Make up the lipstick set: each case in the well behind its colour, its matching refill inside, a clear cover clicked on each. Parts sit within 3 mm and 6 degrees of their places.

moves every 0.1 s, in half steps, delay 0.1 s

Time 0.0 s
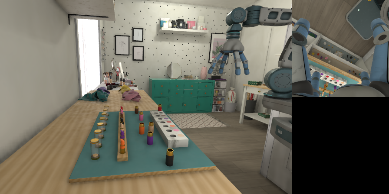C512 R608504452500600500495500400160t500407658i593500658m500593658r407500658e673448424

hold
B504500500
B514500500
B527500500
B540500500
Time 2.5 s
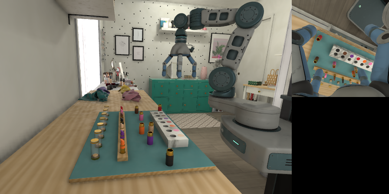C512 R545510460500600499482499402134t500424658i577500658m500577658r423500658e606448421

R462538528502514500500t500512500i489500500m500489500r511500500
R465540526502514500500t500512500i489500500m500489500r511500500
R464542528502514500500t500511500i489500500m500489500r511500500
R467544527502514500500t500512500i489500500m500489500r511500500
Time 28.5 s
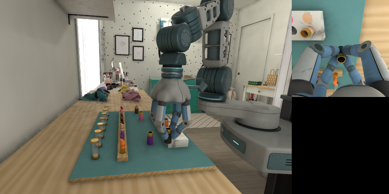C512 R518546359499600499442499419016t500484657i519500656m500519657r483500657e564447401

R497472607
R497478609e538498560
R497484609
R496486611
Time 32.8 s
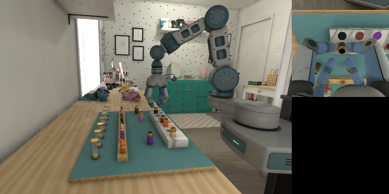C512 R514547447499600500442500419037t500472657i528500658m500528657r472500658e576448433

R430482548
R423504553
R426520550e426534529
R433528547
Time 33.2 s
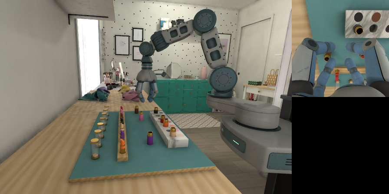C512 R498545458500600499442500419037t500472657i528500658m500528657r472500658e562453438

R446530539
R459528527
R475520516
hold
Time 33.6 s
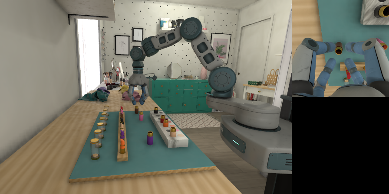C512 R489550464500600499442500419037t500472657i528500658m500528657r472500658e552458442

R498502502
hold
hold
R500512500
R500524500
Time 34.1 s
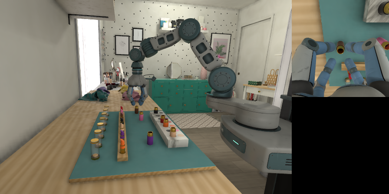C512 R489551465500600500442500419037t500472657i528500658m500528657r472500658e552459442

R500530500
R500528500t500505500i495500500m500496500r505500500
R500526500
R500522500t500505500i495500500r505500500
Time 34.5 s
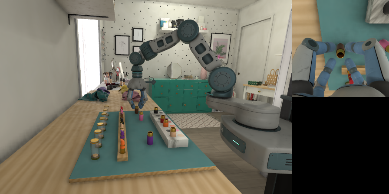C512 R489556465500600500442500419036t500473657i528500658m500527657r472500658e550460442

R500512500t500505500i495500500m500496500r505500500
Rt500505500i495500500m500496500r505500500
Rt500505500i495500500r505500500
Rt500505500i495500500m500496501r505500500
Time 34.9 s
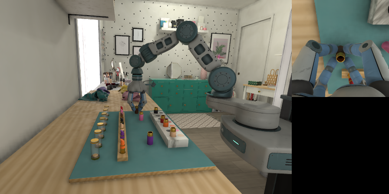C512 R489559465500600500442500419024t500479657i521500658m500522657r479500658e549461443

Rt500505500i494500500m500496501r505500500
R500494500t500500499i499500500m500495501r500500499
R500486500t500504498i494500497m500495497r506500497
R503470496t500507495i488500493m500489493r512500493
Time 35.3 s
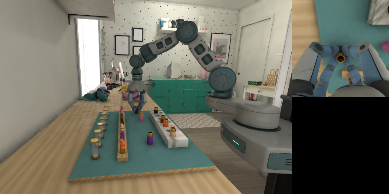C512 R489558465500600500442500419019t500482658i519500659m500520659r481500658e550460443

R508452491t500511495i483500491m500485491r517500492
R520438479m500486492
R535434464
R548442450
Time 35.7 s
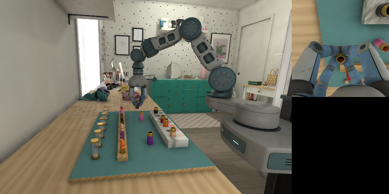C512 R491550463499600500442500419016t500483657i518500658m500519657r482500657e554457440

R558454439
R563468434
R565478430
R563490432
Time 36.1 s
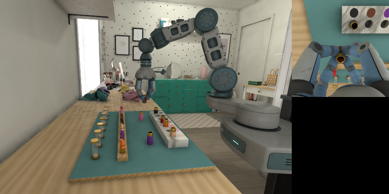C512 R502539451499600500442500419016t500483657i518500658m500519657r482500657e568449434

R560498436
R550506446
R538510460
R523512476
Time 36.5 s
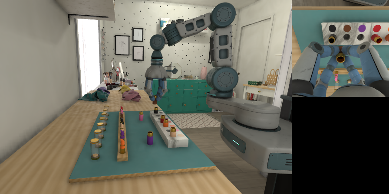C512 R514538438499600500441500419016t500483657i518500658m500519657r482500657e582446430

hold
hold
R500500500
hold
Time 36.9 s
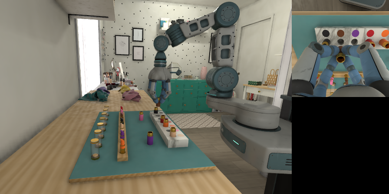C512 R517540435500600500442500419016t500483657i518500658m500519657r482500657e584446429

R500502500
R500516500
R500532500
R500548500
R500556500
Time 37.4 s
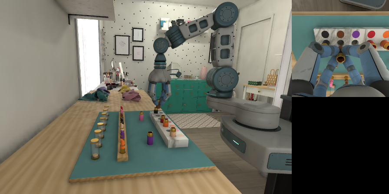C512 R517545435500600500442500419016t500483657i518500658m500519657r482500657e581447429

R502548500
R502532500
R500524500
R500522500
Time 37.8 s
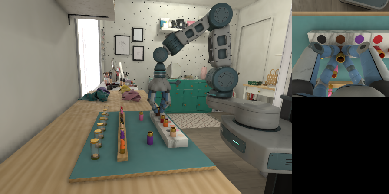C512 R518554435500600500442500419016t500483657i518500658m500519657r482500657e576447430

R500516500
Re499504508
hold
hold
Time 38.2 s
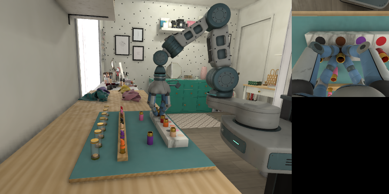C512 R517556435500600500442500419016t500483657i517500657m500519657r482500657e575448431

hold
R500500500t500504498i492500496m500493497r508500496
Rt500501500i501500500m500501500r500500501
R500500500t500498500i502500500m500502500r498500500
Rt500496500i504500500m500504500r496500500
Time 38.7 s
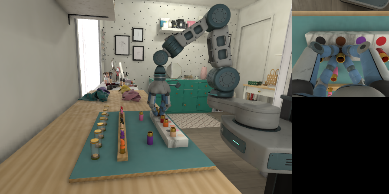C512 R517556435500600500442500419018t500483657i519500658m500520657r481500658e576448431

Rt500490500i510500500m500509500r490500499
Rt500490500m500510500
Rt500493500i506500500m500505500r494500500
R500494500
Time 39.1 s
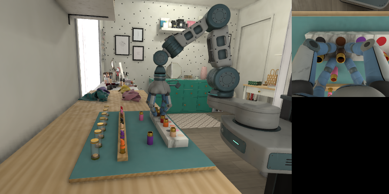C512 R518556435500600500442500419036t500473657i527500658m500528657r473500657e576448431

R500482500
R496466499
R488450500
R469450503m500500501
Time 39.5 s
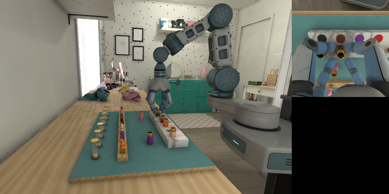C512 R516549435499600500442500419038t500472657i528500658m500528657r472500658e579447430

R442468504
R424492505
R420512504
R434522504
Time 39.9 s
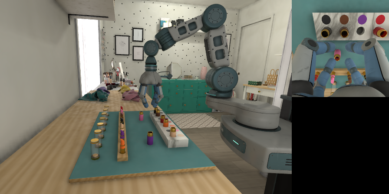C512 R503546436500600500442500419038t500472657i528500658m500528658r472500658e567449430

R455528504
R475524502
R490512500
hold
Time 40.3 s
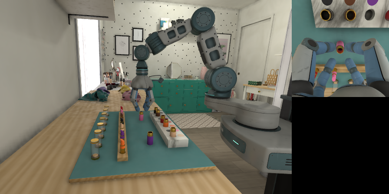C512 R496551436500600500442500419038t500472657i528500658m500528658r472500658e559452430

hold
hold
R502512502
R504524503
R502530500
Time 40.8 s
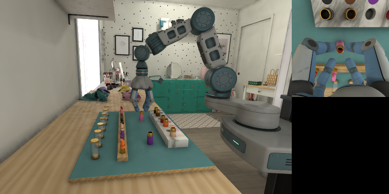C512 R496551436500600500442500419038t500472657i528500658m500528658r472500658e559452430

R502530498t500504500i494500500m500494500r505500500
R500526500
R500522500t500504501m500494500r505500500
Rt500504501i494500500m500494500r505500500
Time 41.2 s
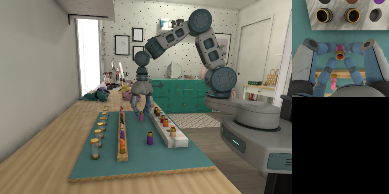C512 R496557436500600500442500419032t500474657i524500658m500525658r475500658e557453430

R500504500t500505500i494500500m500494500r505500500
Rt500506500i494500500m500494500r505500500
Rt500506500i494500500m500494500r505500500
Rt500503500i499500500m500499500r501500500
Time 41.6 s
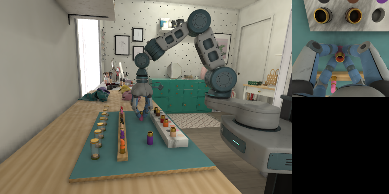C512 R496559436500600500442500419019t500480658i518500658m500519658r480500658e556453430

R500494500t500504497i493500496m500493496r507500496
R500484500t500507495i487500492m500487492r513500493
R503468494t500510494i483500490m500482490r517500491
R509452485m500484491r515500492
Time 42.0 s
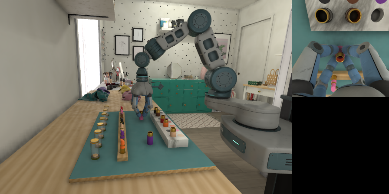C512 R496557436500600500442500419017t500481657i517500658m500518658r481500657e557453430

R518442469i485500492m500484492
R529440450
R540446434
R546458423
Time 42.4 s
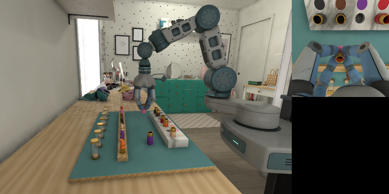C512 R500546430499600500441500419016t500482657i517500657m500517657r482500657e565449427

R549470417
R550478415
R550484415
R550492414
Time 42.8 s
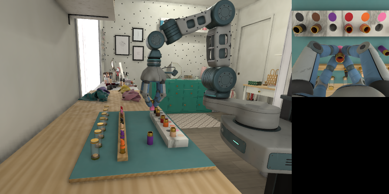C512 R510539414499600500441500419016t500482657i517500657m500517657r482500657e577446424

R550498415
R547502421
R538506436
R529510452
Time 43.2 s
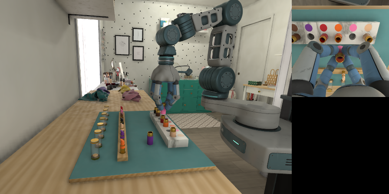C512 R522538394499600500441500419016t500482657i517500657m500517657r482500657e583446422

R518510469
hold
hold
hold
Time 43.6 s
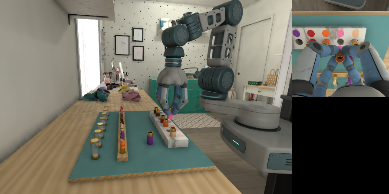C512 R525540389499600500441500419016t500482657i517500657m500517657r482500657e583446422

hold
R500500500
R500508500
R502524498
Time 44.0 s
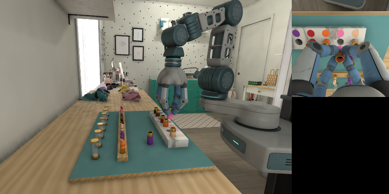C512 R525540389500600500441500419016t500482657i517500657m500517657r482500657e582446422

R502542498
R500554500
R500552500
R500540500
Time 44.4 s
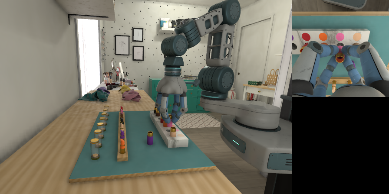C512 R525549389500600500442500419016t500482657i517500657m500517657r482500657e579446420

R500528500
R500524502e486502501
R500520500
hold
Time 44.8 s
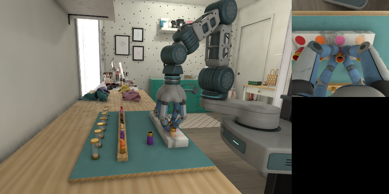C512 R525556389500600500442500419016t500482657i517500657m500517657r482500657e575446418

hold
hold
hold
R500500500t500504498i492500496m500492496r508500496
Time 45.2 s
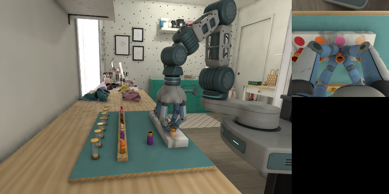C512 R525556389500600500441500419016t500482657i517500657m500517657r482500657e574446418

Rt500500499i499500500m500500501r499500500
R500498500t500498500i502500500m500502500r498500500
Rt500496500i504500500m500504500r496500500
Rt500491500i510500499m500510499r492500499
Ri510500500m500510499r492500500
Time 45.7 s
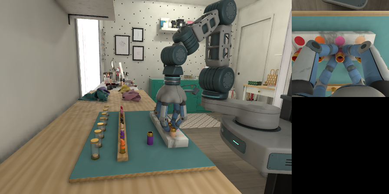C512 R525556389500600500442500419023t500478657i520500657m500520658r479500657e574446418

Rt500495501i507500500m500507500r495500500
R500494500
R500482500
R496466497
